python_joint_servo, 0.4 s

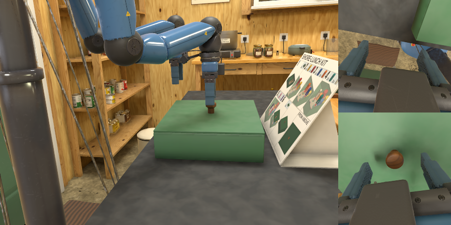R joints -8 -1 103 0 -103 51, 427 -171 142, 0 0 -100, -69 -73 0, 94. L joints -14 11 94 0 -105 -30, 487 113 167, 0 0 -100, -70 -72 0, 94. Torso joints 831. Base. Camera -183 -886 357, 51 82 -27, 84 -54 -5
right.servo_j([-0.131, -0.013, 1.805, -0.005, -1.791, 0.886])
right.gripper.move(0.094)
left.servo_j([-0.248, 0.185, 1.646, -0.001, -1.829, -0.525])
left.gripper.move(0.094)
torso.move(0.831)
base.move(0.000, 0.000, 0.000)

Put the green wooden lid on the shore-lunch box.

right.servo_j([-0.156, -0.018, 1.943, -0.005, -1.926, 0.910])
left.servo_j([-0.248, 0.184, 1.647, -0.001, -1.829, -0.525])
